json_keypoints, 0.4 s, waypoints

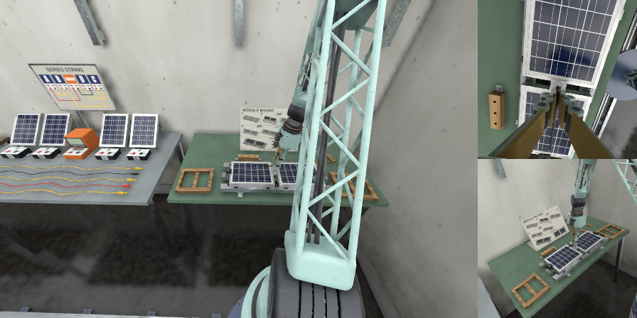R 479 -467 938, 12 15 -98, -78 63 0, 5. Base. Camera 46 156 1605, 59 -49 -64, -64 -77 0
{"arm": {"points": [463.9, -485.1, 1055.9, 488.2, -475.1, 938.2, 468.9, -459.7, 938.1]}, "base": [0.0, 0.0, 0.000]}

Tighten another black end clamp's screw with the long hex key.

{"arm": {"points": [463.2, -485.9, 1053.6, 485.3, -475.0, 935.7, 469.7, -462.4, 935.6]}, "base": [0.0, 0.1, 0.000]}
